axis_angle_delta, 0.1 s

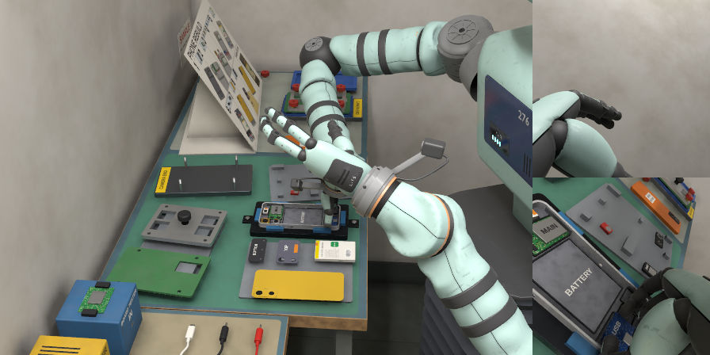R 337 -234 19, 10 8 -99, -34 -93 -11, 14, tips 15 20 91, 14 56 92, 5 38 54. L 483 128 452, 16 -97 17, -89 -22 -39, 81, tips 13 10 103, 18 -89 104, 3 -89 105. Base. Camera 684 901 872, -16 -83 -53, -98 22 -4

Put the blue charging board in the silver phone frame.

right position: 0.0 0.1 -0.1; rotation: 0.91 0.40 0.08 0.3; gripper: 0.0; thumb: -0.1 0.4 -0.2; index: 0.1 -0.6 -0.2; middle: 0.0 0.0 0.0
left position: 0.0 0.0 0.0
base: 0.0 0.0 0.0
